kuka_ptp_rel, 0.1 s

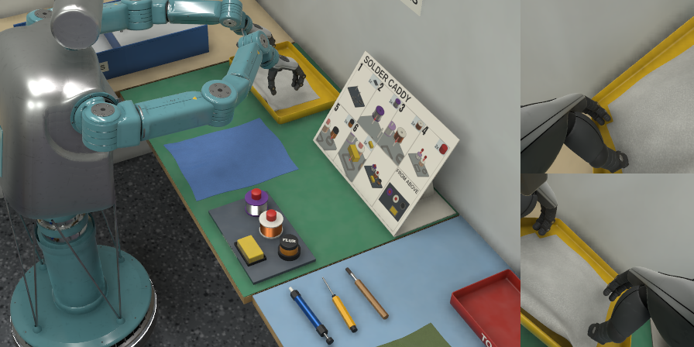R joints 96 5 -82 55 48 -67 56, 718 -30 55, 2 1 -100, 100 -2 2, 55, tips 15 12 124, 21 82 125, 4 82 125. L joints 91 17 -74 52 45 -68 49, 745 179 30, -2 3 -100, -98 -19 1, 64, tips 15 -8 125, 21 -85 126, 4 -88 125. Torso joints 189. Base. Camera -249 -1717 1475, 34 66 -67, 88 -47 0

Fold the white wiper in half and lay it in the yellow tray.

R: PTP_REL {A1 0.02, A2 0.04, A3 -0.01, A4 0.13, A5 -0.03, A6 -0.06, A7 0.08}
R: GRIP(54.5)
L: PTP_REL {A1 0.58, A2 -1.49, A3 -0.73, A4 -1.39, A5 -1.10, A6 -2.24, A7 1.46}
L: GRIP(61.9)
L: SET_thumb({thumb_x 0.0, thumb_y -3.4, thumb_z 0.4})
L: SET_index({index_x 0.0, index_y 2.7, index_z 0.4})
L: SET_middle({middle_x 0.2, middle_y 1.0, middle_z 0.0})
